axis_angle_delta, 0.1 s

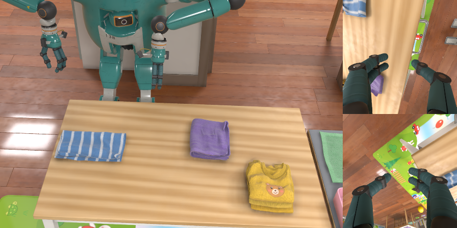R 399 -240 918, 20 0 -98, 49 87 10, 37, tips 0 -28 146, 12 27 147, -12 26 147. L 447 180 892, 35 -5 -94, -94 -9 -34, 50, tips 0 34 145, 12 -33 146, -12 -33 147. Base. Camera 1812 271 1993, -73 -1 -68, -4 100 2

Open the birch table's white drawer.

right position: 0.0 0.0 0.1; rotation: -0.22 -0.98 -0.04 0.1; gripper: 3.8; thumb: 0.0 0.0 0.0; index: 0.0 0.0 0.0; middle: 0.0 0.1 0.0
left position: -0.3 -0.2 0.0; rotation: -0.31 0.35 0.88 3.4; gripper: 4.5; thumb: 0.0 -0.5 0.0; index: 0.0 0.5 0.0; middle: 0.0 0.5 0.0
base: 0.0 0.0 0.0
